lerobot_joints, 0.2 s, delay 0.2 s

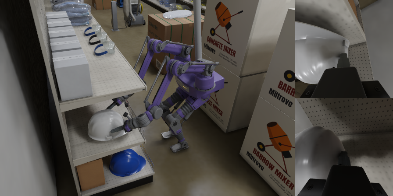R joints -23 60 134 -37 25 52, 686 93 514, 85 11 -51, 1 -98 -21, 0. L joints 21 63 132 63 51 102, 684 309 504, 75 -42 -50, 49 87 1, 0. Torso joints 192. Camera 920 1479 1559, -32 -77 -56, -93 37 2
{"right_j1.pos": -22.9, "right_j2.pos": 59.7, "right_j3.pos": 134.1, "right_j4.pos": -36.7, "right_j5.pos": 25.4, "right_j6.pos": 52.2, "right_grip.pos": 0, "left_j1.pos": 21.2, "left_j2.pos": 63.0, "left_j3.pos": 131.9, "left_j4.pos": 62.9, "left_j5.pos": 51.2, "left_j6.pos": 101.6, "left_grip.pos": 0, "t1.pos": 192.4}

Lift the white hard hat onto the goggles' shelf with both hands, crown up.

{"right_j1.pos": -26.5, "right_j2.pos": 47.9, "right_j3.pos": 139.4, "right_j4.pos": -43.7, "right_j5.pos": 27.7, "right_j6.pos": 60.8, "right_grip.pos": 0, "left_j1.pos": 23.2, "left_j2.pos": 51.7, "left_j3.pos": 136.1, "left_j4.pos": 64.5, "left_j5.pos": 55.9, "left_j6.pos": 98.9, "left_grip.pos": 0, "t1.pos": 192.4}
